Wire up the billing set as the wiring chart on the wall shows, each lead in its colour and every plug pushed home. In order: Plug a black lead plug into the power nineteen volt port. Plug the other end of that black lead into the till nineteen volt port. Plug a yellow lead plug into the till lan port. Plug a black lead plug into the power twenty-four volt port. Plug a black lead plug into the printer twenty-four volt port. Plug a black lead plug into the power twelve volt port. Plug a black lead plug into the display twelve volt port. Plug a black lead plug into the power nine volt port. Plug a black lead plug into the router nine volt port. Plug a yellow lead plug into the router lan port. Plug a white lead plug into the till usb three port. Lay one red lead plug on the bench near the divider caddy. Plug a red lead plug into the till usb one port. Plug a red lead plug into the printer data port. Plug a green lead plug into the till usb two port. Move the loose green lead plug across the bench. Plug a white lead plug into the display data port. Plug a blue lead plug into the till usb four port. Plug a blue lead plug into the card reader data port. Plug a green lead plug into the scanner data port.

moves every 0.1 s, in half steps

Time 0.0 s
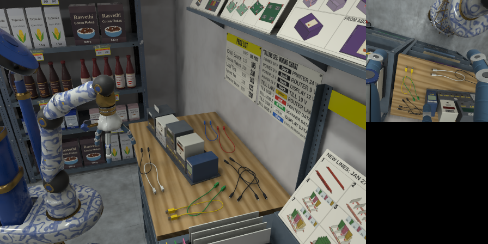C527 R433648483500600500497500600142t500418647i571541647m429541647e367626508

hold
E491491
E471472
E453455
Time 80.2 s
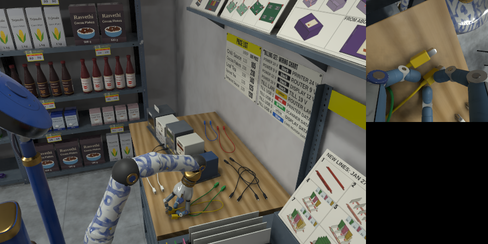C527 R488732486460591487430478568025t500480633i518511632m483511633e451649448

hold
R500508500500500500500
Ri499499502
hold
Rt500503500m502498500
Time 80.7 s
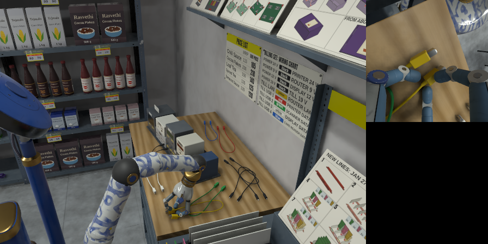C527 R488732486460591487430479568025t500480633i518511631m483510633e451650448

R502506501t500505500i497498502m504497500
Rm504497500
R502506501t500504500m504497500
R504508500t500504500i496498501m504497500
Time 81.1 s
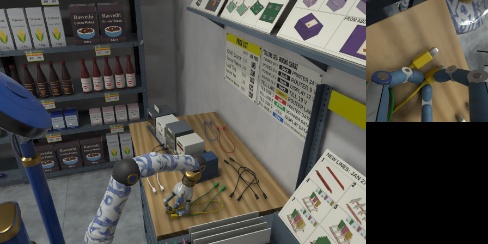C527 R488732486459590487430479568018t500485633i519511632m487507633e451650448

Rt500504500m504498500
R506510501t500504500m500500499
Rt500504500i495497500m500500499
Rt500504500i495497500
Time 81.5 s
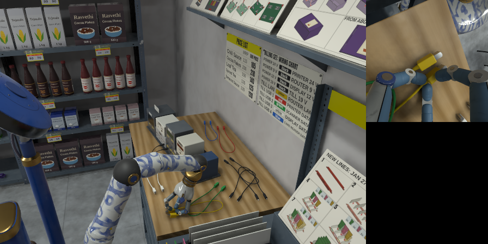C527 R488732486459590486430478568015t500491633i520512633m488507632e452650449

Rt500505500i499499500
Rt500501500
Rt500502498i496497498m503498498
Rt500504497i492494497m506496497
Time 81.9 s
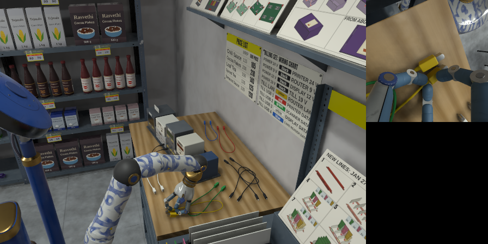C527 R489732486459590486430479568015t500492633i521513632m489508632e452650449

Rt500505496i490493496m507495496
hold
R500506500t500506495i491495497m508494494
R500500500500504500500t500507495i492495498m509493493
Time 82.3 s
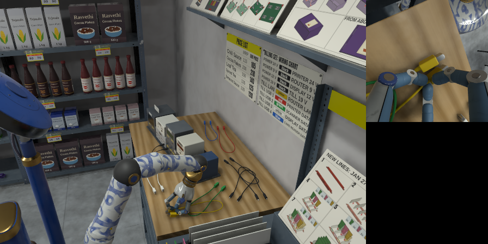C527 R489733486459590487430479568009t500493632i515509628m490508632e452650449

R500492500500510500500i493496498
R500480500501516498500t500508494m510493492
R498470499501520498500t500506496i499499501m507495495
R500462500500524500500m507494495
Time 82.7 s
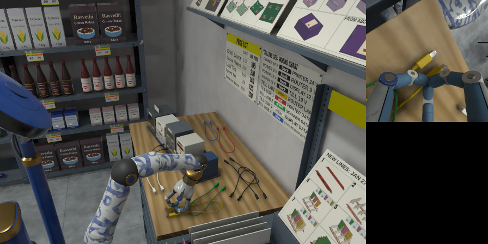C527 R489728486459591492439479577004t500494632i509506626m491508632e450649447

R502456501500528500500t500506496i500500502
R501460507502532501500
R503466512501534503500
R505476513499536502500
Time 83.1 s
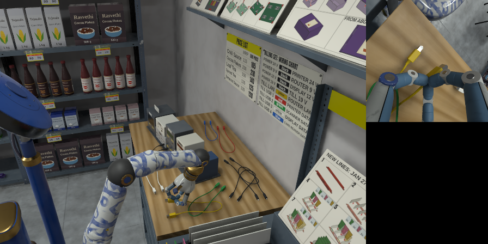C527 R489720488458591501457479588003t500494633i509506627m491507633e448647444

R504488511500536500500
R501490507500536500500t500507495i499499501m508493494
R502490505500538500500i500500501
R504486511500538500500
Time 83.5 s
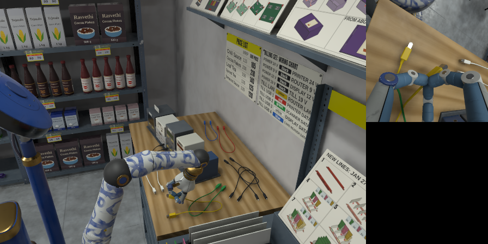C527 R490717490460591514487479597003t500494633i509505627m491508633e446646442

R504484515502536501500t500507495i500500501
R504492515502536501500
R501502512500538500500
R500508509500538500500
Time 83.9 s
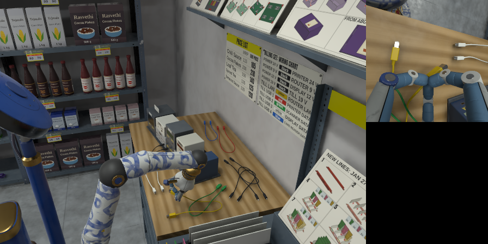C527 R491716494466591525515479597003t500494633i509506627m491508633e443644440

R501510507500536500500t500508494i498499500m509492493
R501512507500536500500t500507495i499499501m508493494
R501514507500538500500
R503520512500536500500t500508494i499499500m509492493
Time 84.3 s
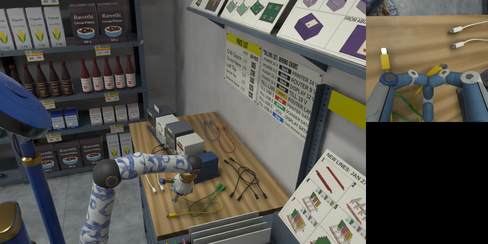C527 R491719496474590534542479588003t500494634i509505628m491508633e439643437

R505524518500536500500t500509494i498498499m510492492
R503522517500536500500t500510493i497498499m511491491
R502518514501538498500i496497498m512490490
R501518521501538498500t500510492
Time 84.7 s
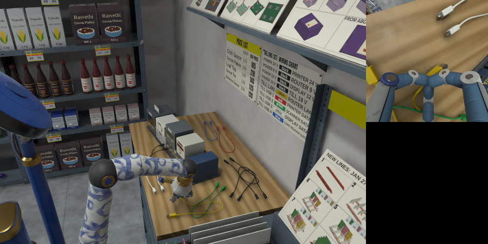C527 R492724499483591539562479575002t500495634i508505628m492508634e436642436

R503520528500536500500
R506522534500536500500
R507522536500536500500
R504520533500532500500
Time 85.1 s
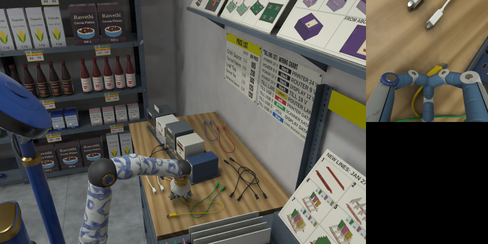C527 R494729508495591542582480553002t500495634i508505628m492508634e435642437

R503516526501530498500
R500512518501526498500
R500508513500522500500
R501506512500520500500t500508494i499499500m509492493
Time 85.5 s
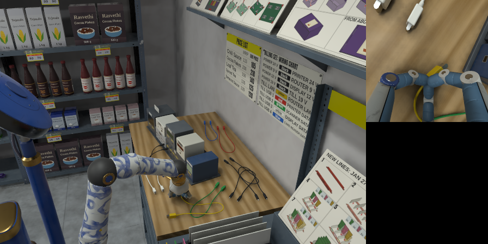C527 R495732512504591542591480536002t500495634i508505628m492508634e434642439

R501506507500516500500
R499506506501512498500
R500506504500508500500
R501504503500504500500i498499501m509491492
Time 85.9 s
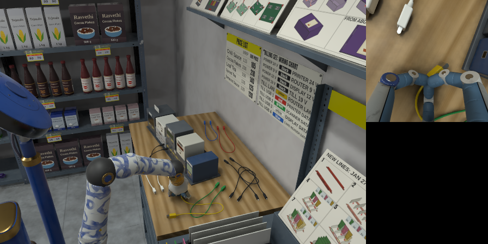C527 R495732513507590542593479529002t500495634i508505627m492508634e433642439

R501504503t500509493i497498500m510491491
Rt500510492i496498499m511490490
Rm512490489
R501504503497500501500
Rt500504495i499499501m507493493
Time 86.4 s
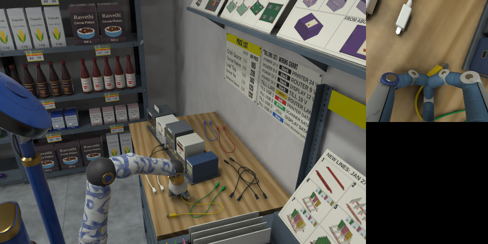C527 R495732513508591542594479528001t500495634i508505627m492508634e433642439

Rt500494497i505503503m498498496
R500504500t500486500i509505505m491502498
Rt500485501i510506506m490503499
R500504500500500500500t500491501i510506507m491503501
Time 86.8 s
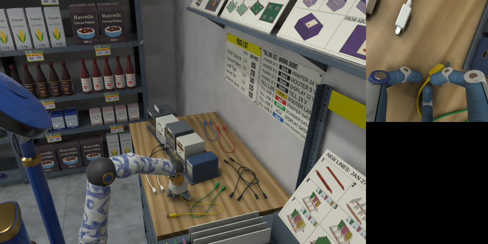C527 R495732513508591542594479528017t500482633i513507629m486509632e433642439

Ri508505506m496501501
Rt500500499i507505505
R499504502i506504505
R499500502i505504505
